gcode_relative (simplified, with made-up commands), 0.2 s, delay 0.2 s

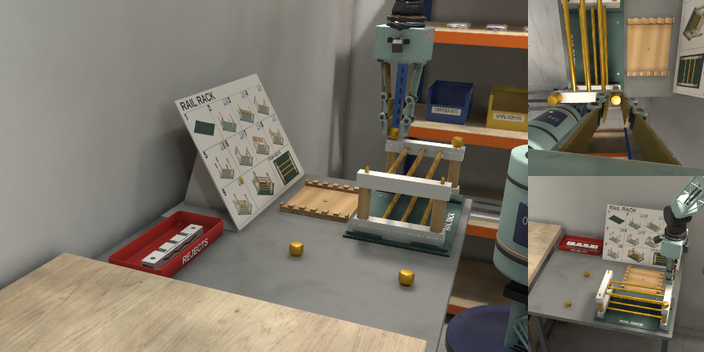R 448 -279 971, 0 0 -100, 21 -98 0, 26. Base. Camera 1700 452 1316, -69 -65 -32, -69 72 3

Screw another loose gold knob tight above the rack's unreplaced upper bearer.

G91 G1 X0.0 Y0.0 Z0.0 A0.0 B0.0 C0.0 S36.2
